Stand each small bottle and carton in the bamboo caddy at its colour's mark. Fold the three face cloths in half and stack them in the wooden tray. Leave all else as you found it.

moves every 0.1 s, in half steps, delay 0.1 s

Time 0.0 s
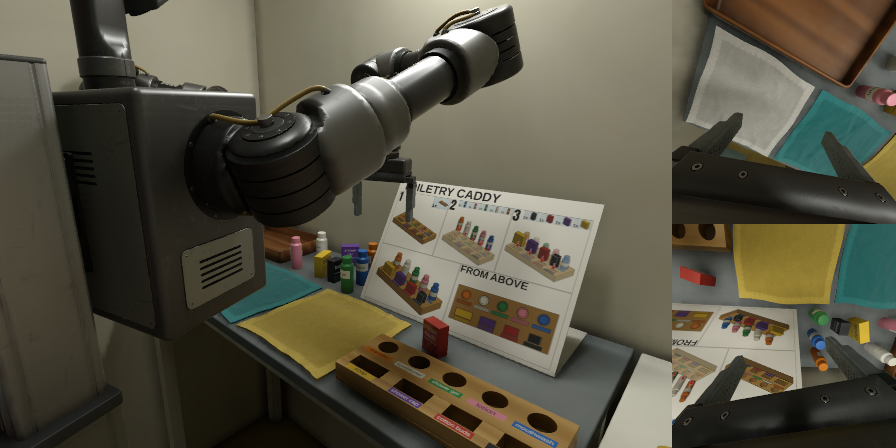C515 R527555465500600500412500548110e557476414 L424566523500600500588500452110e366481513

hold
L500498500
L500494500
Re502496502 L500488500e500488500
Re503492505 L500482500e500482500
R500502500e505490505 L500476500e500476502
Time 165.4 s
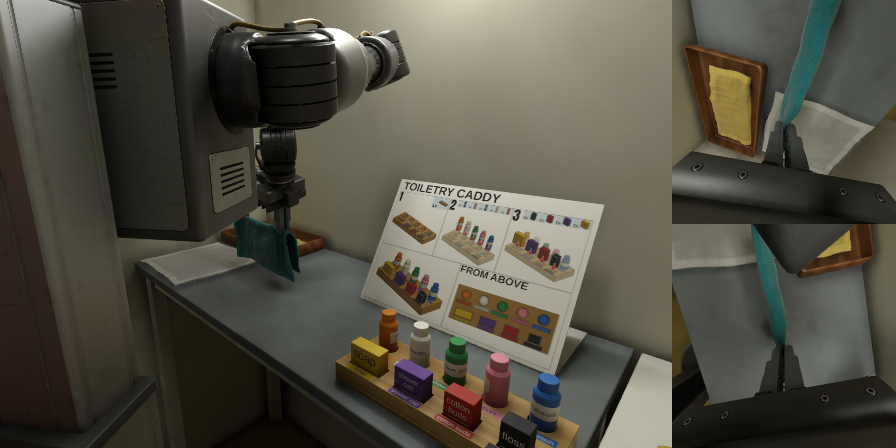C515 R470566484498595531568479570004e524474470 L438566516498595531432521430004e387472497

R510462574519498488500 L508464572519500488500
R506472575517500489500 L504472575517500489500
R500480580515500489500 L499480578515498489500e474494504
R496492583512500490500 L492490582512498490500e472502506
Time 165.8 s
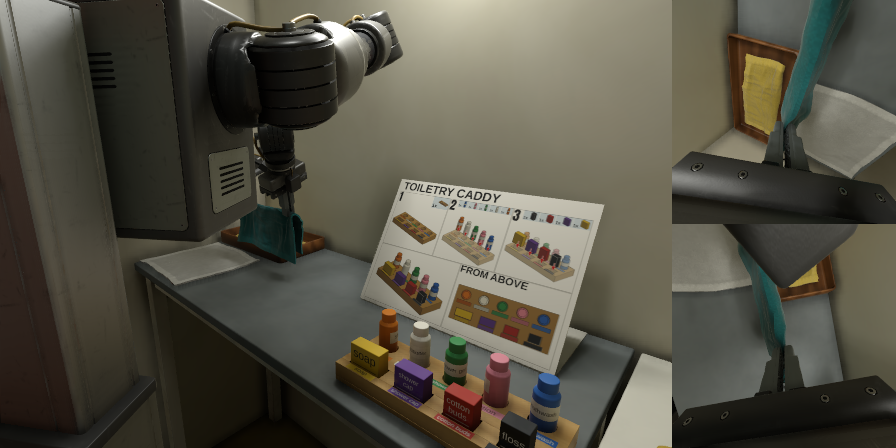C515 R471559499505591542566465567004e520466470 L439559530505590542434535433004e383469497

R492496582512498490500 L490494582512500490500e476508507
R490498582512498490500 L488498581512500490500e475516509
R490498582512498490500 L488498581512500490500e478514507
R490498582512500492500 L490498580512498490500
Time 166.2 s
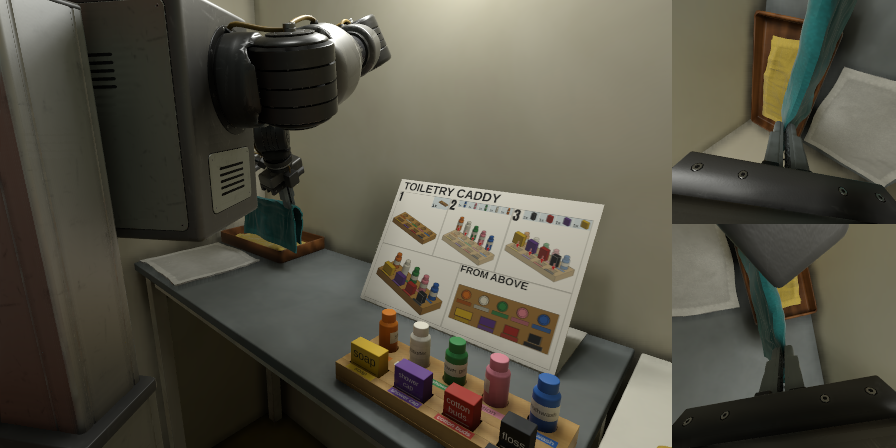C515 R470558515510587549562456564004e514467472 L438558547510586549437544436004e378470499

R490498582512500492500 L488498579512498490500
R490498582512500490500 L488496579512500490500
R490498580512498490500 L490496580512500490500
R493500576514498491500 L493500576512498490500
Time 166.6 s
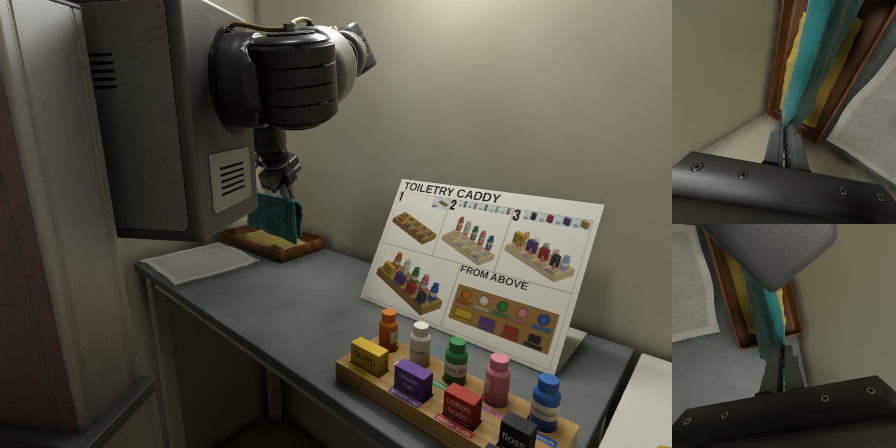C515 R468558532515582555560448561004e507470474 L435558563515582556440553439004e375474500

R499506569514498491500 L497506567512498490500
R507514559512500490500 L505512559512500490500
R513518552512500490500 L513518552513500489500
R518520547513498489500 L516520547515500489500
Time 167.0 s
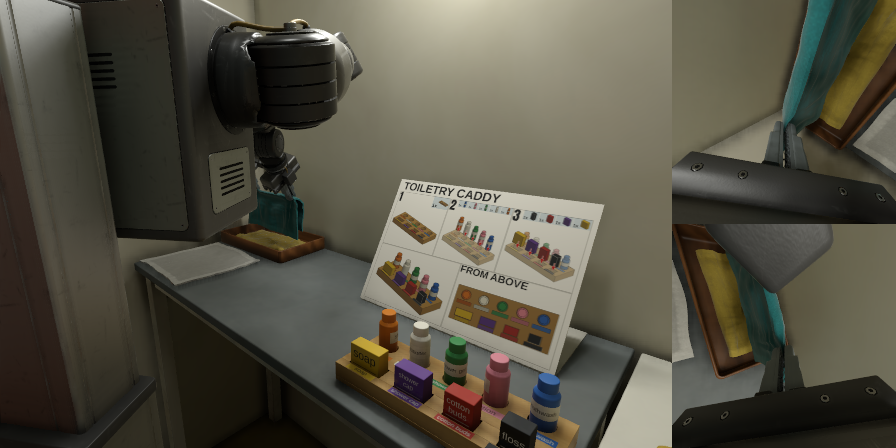C515 R468559546520576562555439556004e500474476 L435559577520576562444561443004e375480501

R516522547515498489500 L517520545515498489500
R518522547515498489500 L519520545513498489500
R517522545513500489500 L519518545513500489500
R514518536510500490500 L514516538512500490500
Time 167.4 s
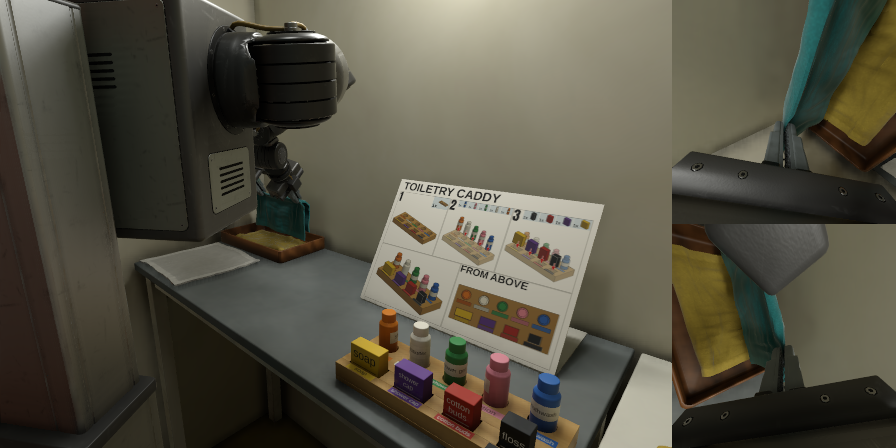C515 R471563554524569568551431552004e496480477 L438563585524569568449569448004e378489501

R510514527508500494500 L510512527510500492500
R505506513 L505506513
R502502502502500498500 L501500504
hold
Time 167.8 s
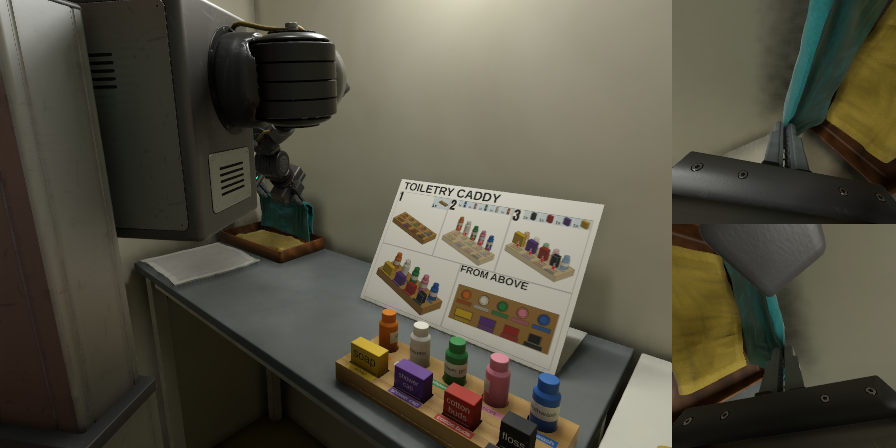C515 R473566560527564572547426548004e493485478 L441566591528564572453574452004e381496500

R500500498
hold
hold
hold
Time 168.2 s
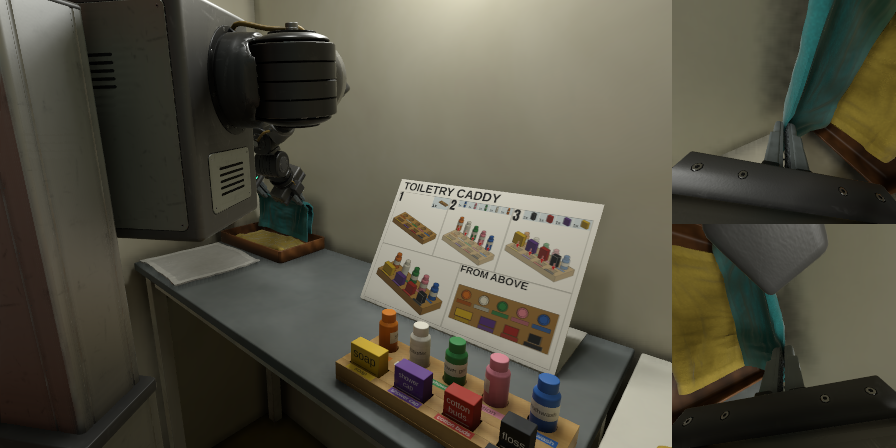C515 R473566560528564572547426548004e493485478 L441566591528564572453574452004e381496500

hold
hold
hold
hold
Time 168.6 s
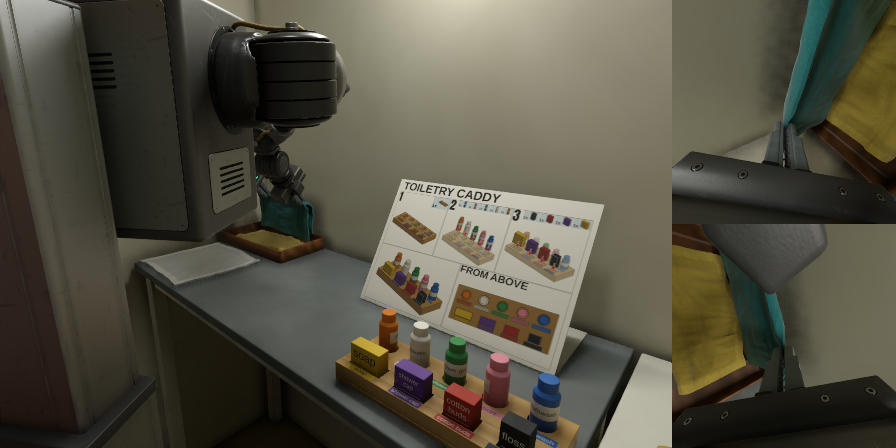C515 R473566560528564572547426548004e493485478 L441566591528564572453574452004e381496500

hold
hold
hold
hold
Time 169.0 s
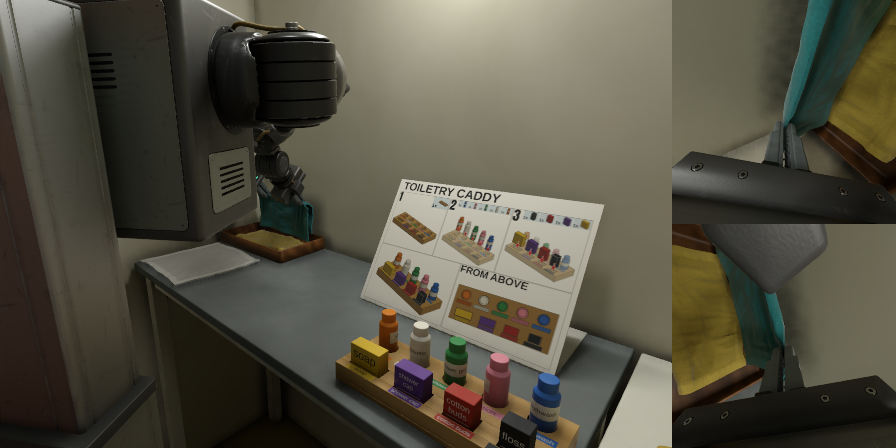C515 R473566560528564572547426548004e493485478 L441566591528564572453574452004e381496500

hold
hold
hold
hold
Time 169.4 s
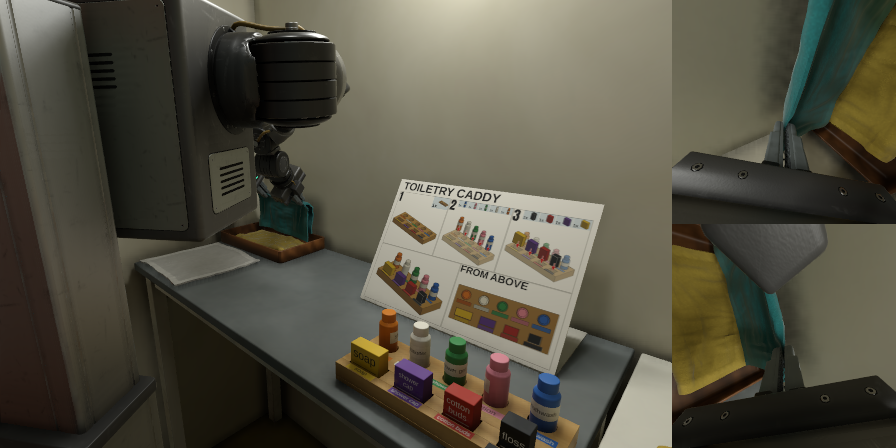C515 R473566560528564572547426548004e493485478 L441566591528564572453574452004e381496500

hold
hold
hold
hold
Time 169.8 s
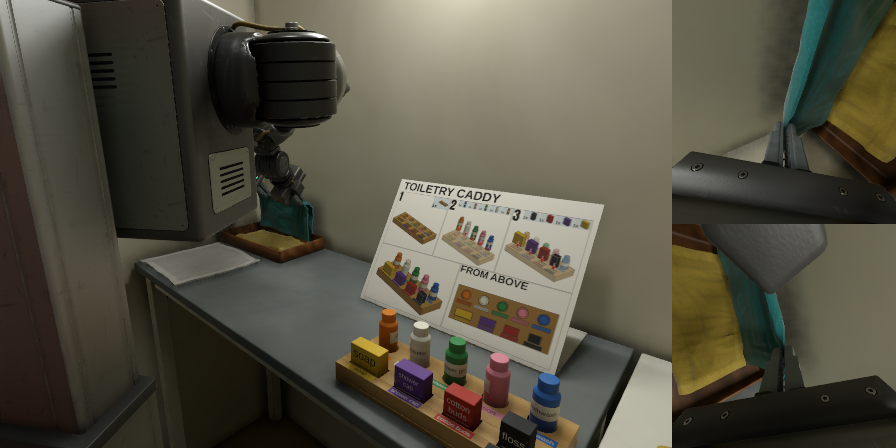C515 R473566560528564572547426548004e493485478 L441566591528564572453574452004e381496500

hold
hold
hold
hold
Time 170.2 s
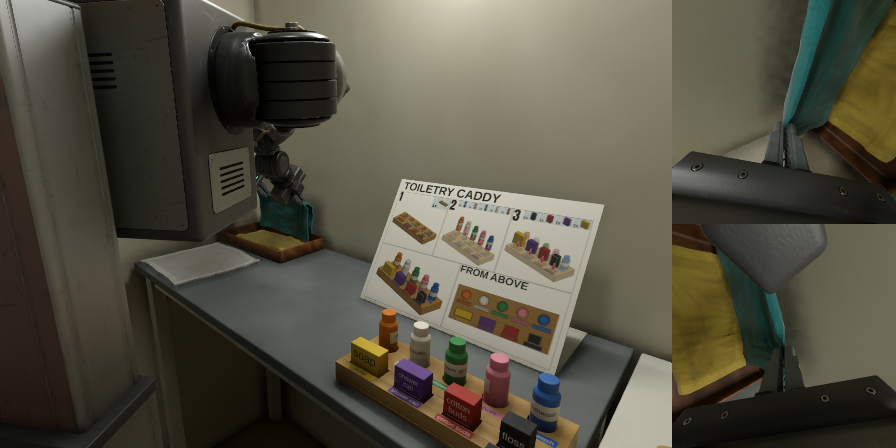C515 R473566560528564572547426548004e493485478 L441566591528564572453574452004e381496500

hold
hold
hold
hold
R500504500e507510497 L500504500
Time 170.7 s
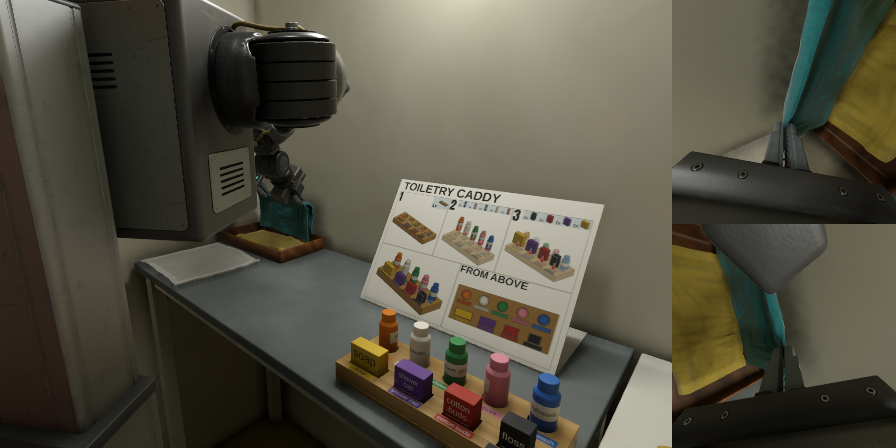C515 R473566560528564572547426548004e493485478 L441566591528564572453574452004e381496500

R502512500e510520500 L500510500
R502520500e508526500 L502520500
R500524500e506528501 L502524500
R495526495e502524502 L497526495
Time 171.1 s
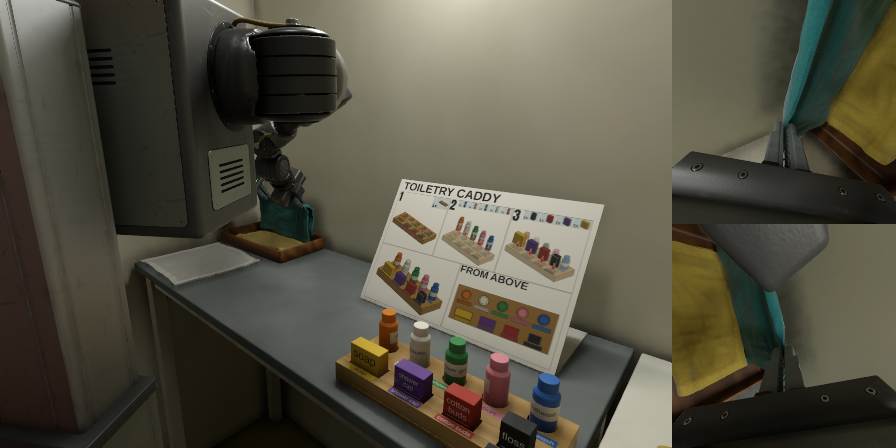C515 R473568560528564572547426548004e494488478 L441569591527564572453574452004e382497499

R488528489500500502500e498520502 L488526489498500502500
R483526484497500503500e494514501 L483526484
R482526480 L482526482497500503500
R482526480497500503500 L482526482497500503500
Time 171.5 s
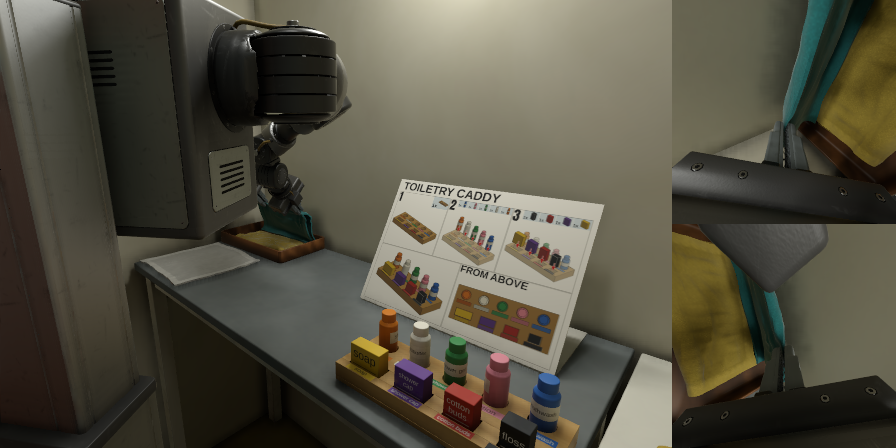C515 R471574558527565571548427549004e494492478 L439574588527565571452573452004e380500499

R482526482497500503500 L482524482497500503500
R482528482497500503500 L482528480497500503500
R482526482498500502500 L482528482497500503500
R482526480497500503500 L482526482497500503500
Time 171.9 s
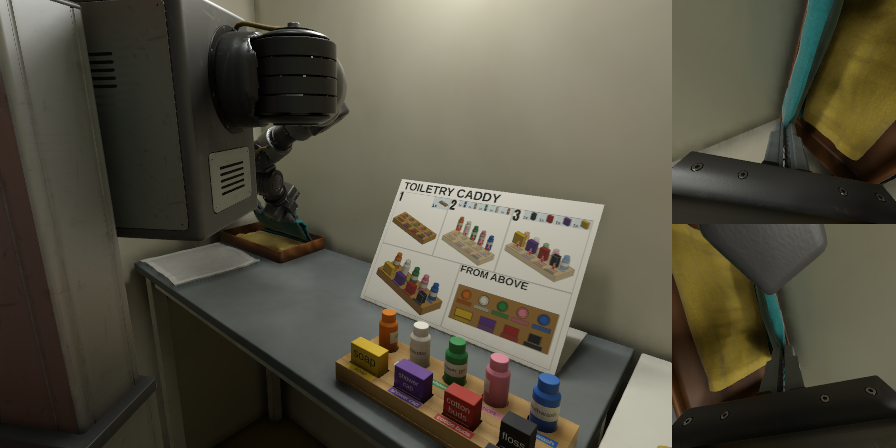C515 R468579554525567570550429550004e493495478 L435579585525567570450571450004e376501500

R482524480495500503500 L482526482495500503500
R482522480495500505500 L480524479495500503500
R480520479495500505500 L480520479495500505500
R478520479494500507500 L480518479494500507500
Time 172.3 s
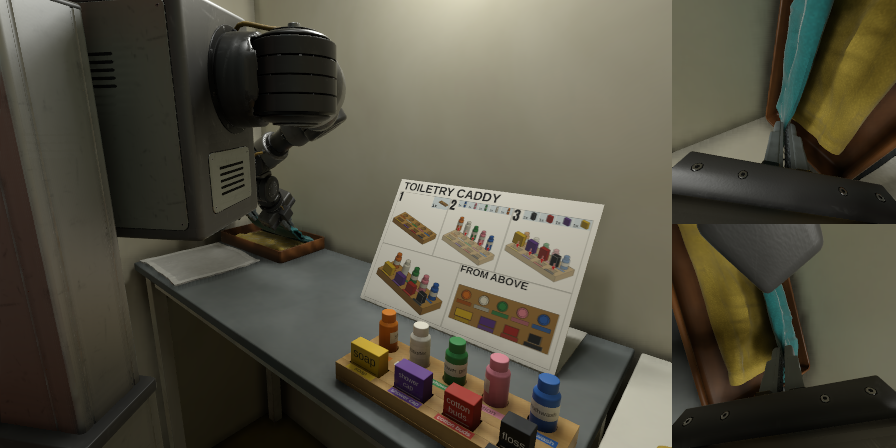C515 R464584550523570568552432552004e491498478 L431585581524569568449568448004e373502500

R478520479494500507500 L480518481494500507500
R480518479492500506500 L480520479492500506500
R480518479492500506500 L480518479492498506500
R480518479492500506500 L480518479492500506500
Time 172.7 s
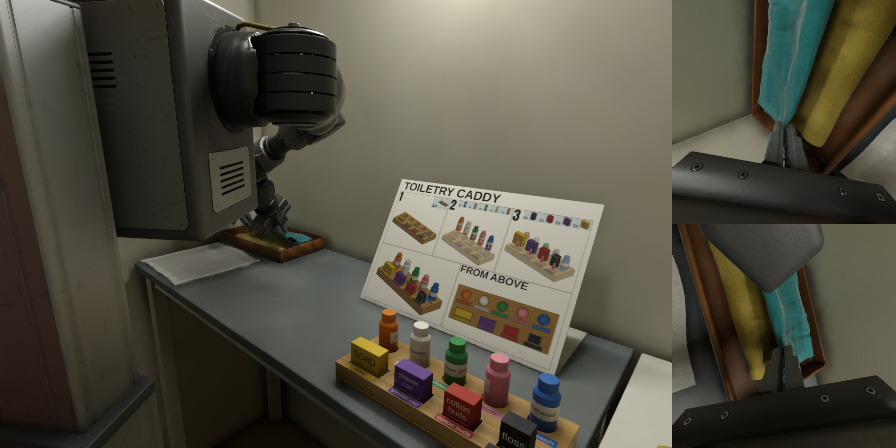C515 R460588546520573565554436555004e491500477 L427588577521573565446564445004e371502501

R482518480495500505500 L482518482494500507500
R485514484495500505500 L483516484495500505500
R489512487 L489512487495500505500
R493506494 L494504492
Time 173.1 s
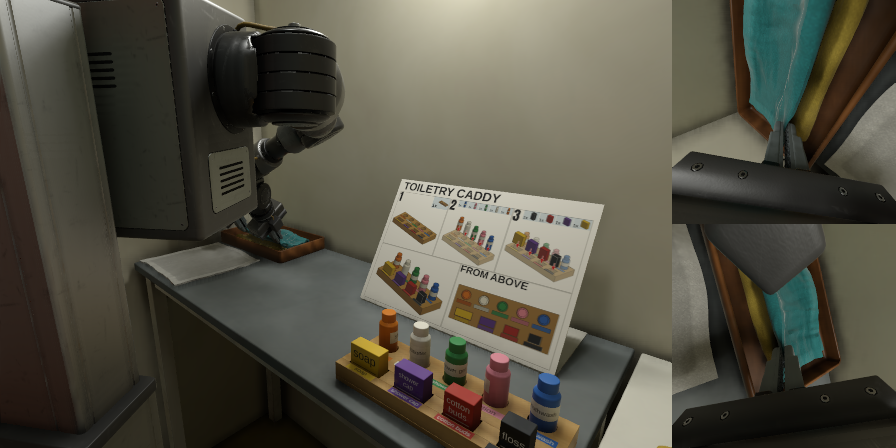C515 R456591543518576562557441557004e490502477 L423592573518576562444559443004e369502501

R497502497
hold
hold
L500500500
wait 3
R500498500
hold
hold
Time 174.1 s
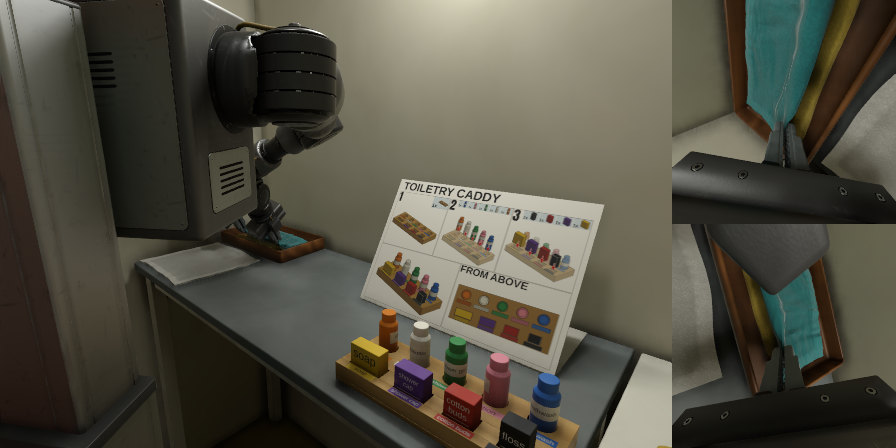C515 R456592542518577562557441557004e490503477 L423592573517577561443558442004e369502501

hold
R500500500500500502516 L500500500500500500516
hold
hold
hold
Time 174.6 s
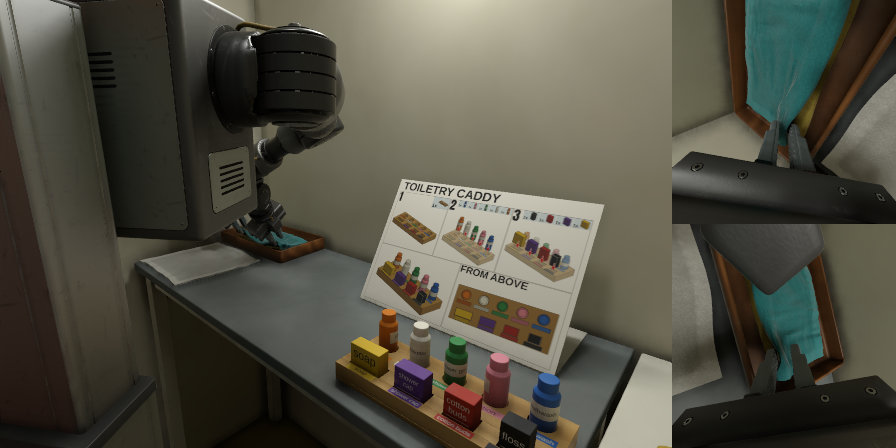C515 R456592542517577562557441557020e490503477 L423592573517577561443558442020e369502501

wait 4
R498496498 L497494497
R495490493 L493490494
R490484490 L490484490
R489480487 L489482485
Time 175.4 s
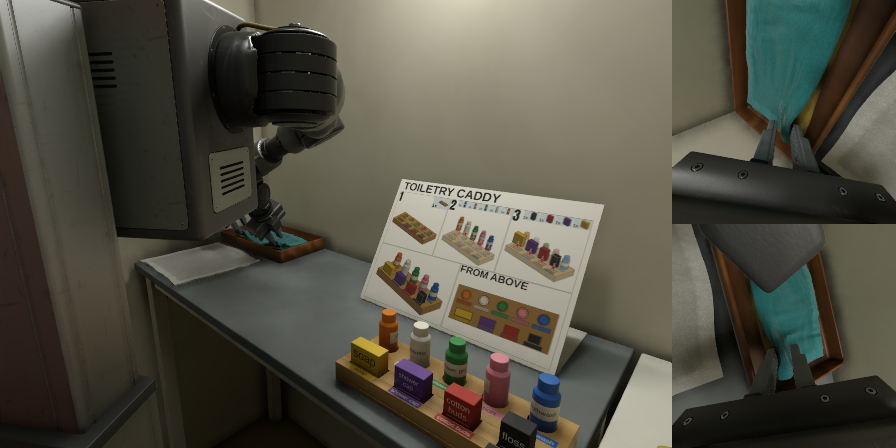C515 R455591542517577562557442557020e490502477 L422591573517577561443558442020e368501501

R483476484498498502500 L485474484500500502500
R482470482495498505500 L482470482495500505500
R479462477489500512500 L479464477489498512500
R476460472484500517500 L476460472486498517500
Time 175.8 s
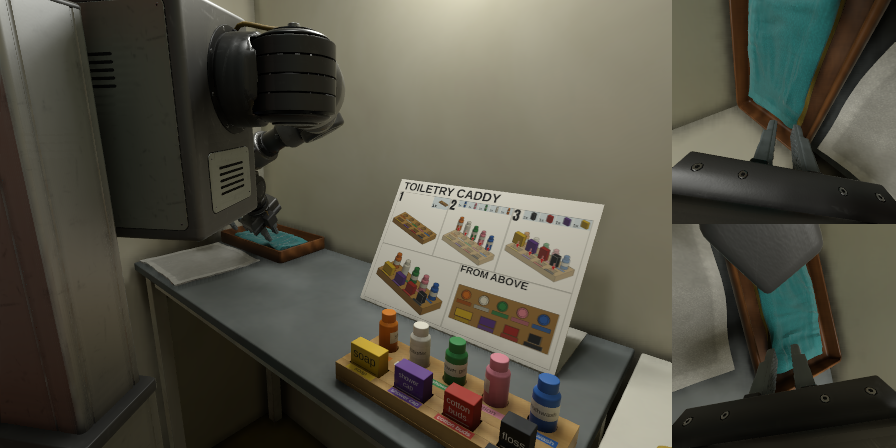C515 R452586539515578561557443559020e491499478 L419587569516578560442557442020e363496502

R469466466481498520500 L468464468483498521500
R459476462481498522500 L463476463481500522500
R447492453478500524500 L454490457478500524500
R438504449478500524500 L445504451476498525500
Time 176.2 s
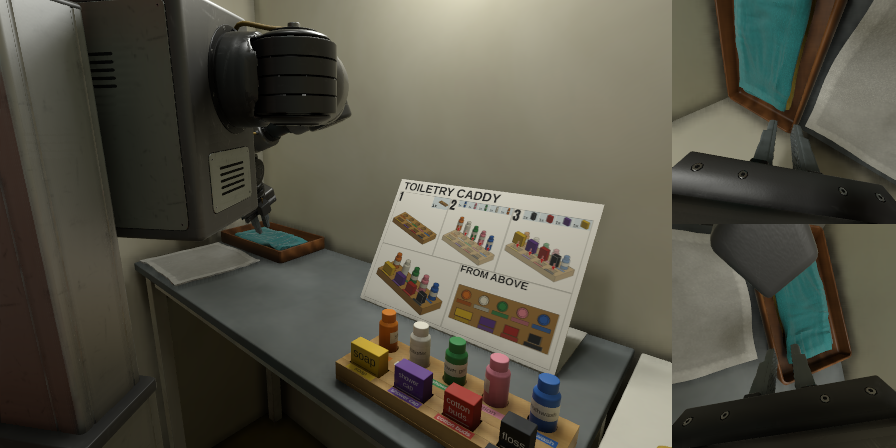C515 R446580532504586551564458565020e495494478 L413580563505585552436542436020e363488502

R435510444476500525500 L442510450475498527500
R436512447478498526500 L444514450476498525500e515490499
R442518450481500522500 L447518453479500522500e510496500
R448526456484500517500 L450526458482500518500e494514501
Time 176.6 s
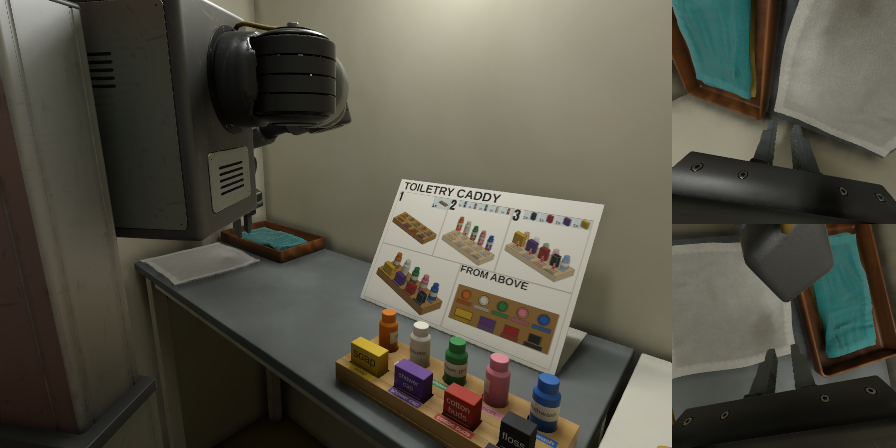C515 R433581522489592537569480570020e496496478 L402581554489592537431520430020e365485502

R450532460485500513500 L450534460484500515500e483528502
R453536465487500511500 L451536464487500513500
R461530471490500510500 L461532471490500510500
R474520478494500509500 L474522478492500506500
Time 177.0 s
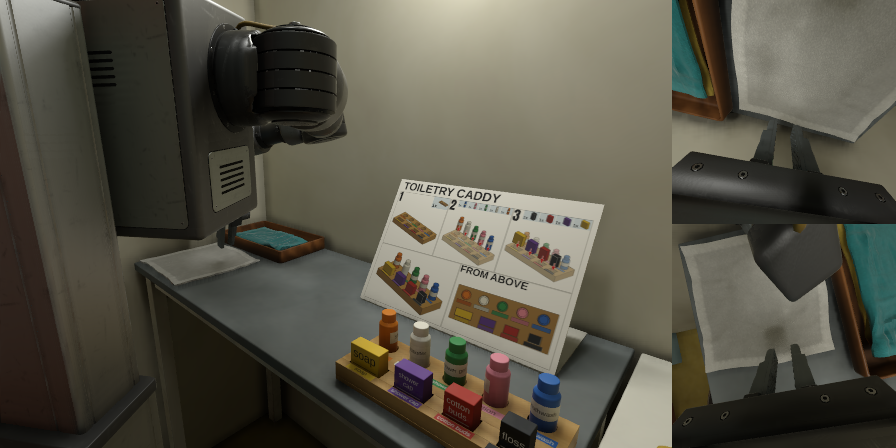C515 R423587513479594527570495571020e493503477 L392587546479594527430505429020e363489502

R487510487497500505500 L487512487497500505500
L495502495
R498500500
hold
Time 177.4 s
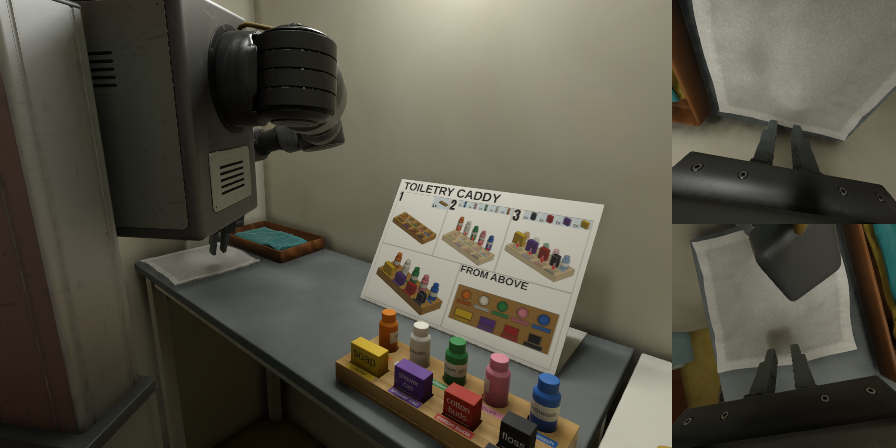C515 R420590510475594524570500571020e492506476 L389590543475594524430500429020e362491502

hold
R498504498500500500524 L501504496500500500524
R497510495 L499510494
R497518497 L497518495
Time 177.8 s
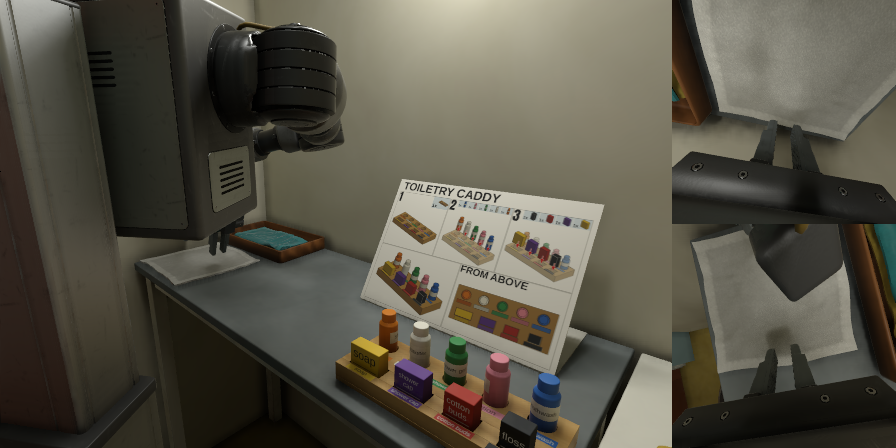C515 R419590511476594524570500571020e492506476 L389590543475594524430500429020e362491502

R500522500 L498522500
R500528500 L500530500
R500532500 L500532500
R500532500 L500532500
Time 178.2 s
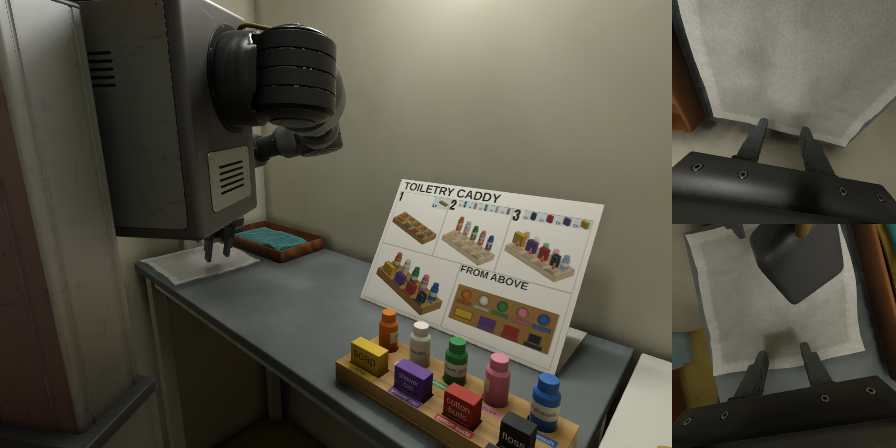C515 R419594510476594524570500571044e491509476 L388594542475594524430500429044e363494502

R500530500 L500530500
R500526498 L500526498
R500520500 L500520498
R500512500 L500514500
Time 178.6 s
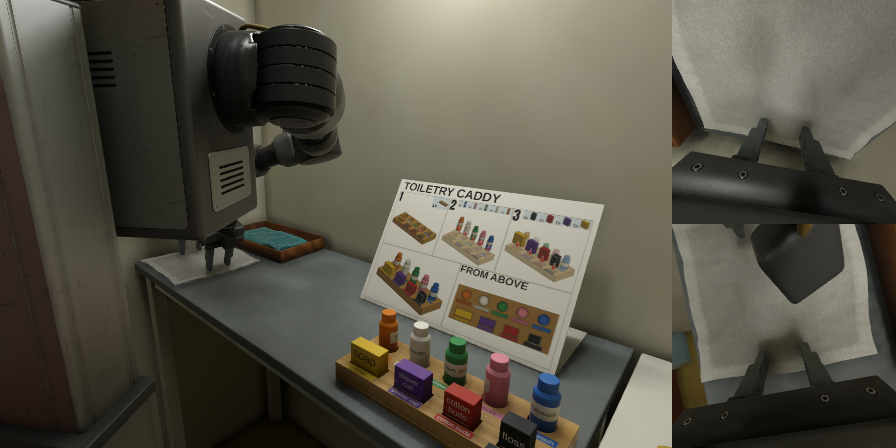C515 R419601510476594524570500571044e490513475 L388601542475594524430500429044e364498502

R500508498 L500508500
R500506498
hold
hold
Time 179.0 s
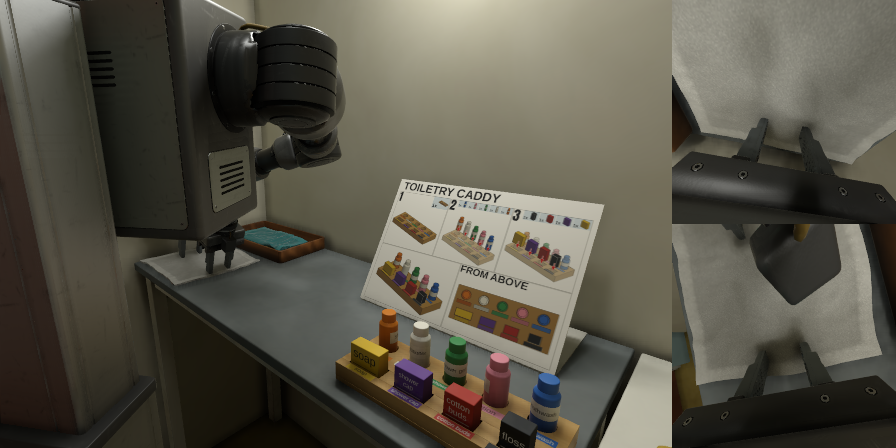C515 R419602510475594525570500571044e490514475 L388602542475594525430500429044e364500501

R500504500498498500497 L500504500498500500497
hold
hold
L500504500500500500497
R500504500500500500497
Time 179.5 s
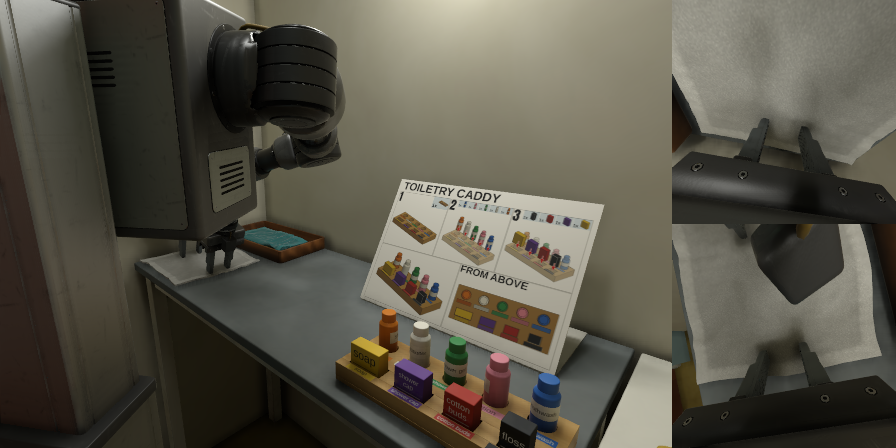C515 R419602510475594524570500572042e490514475 L388602542475594524430500429040e364500501

L500504500500500500497
R500504500500500500497
L500504500500500500497
R500504500498500500497
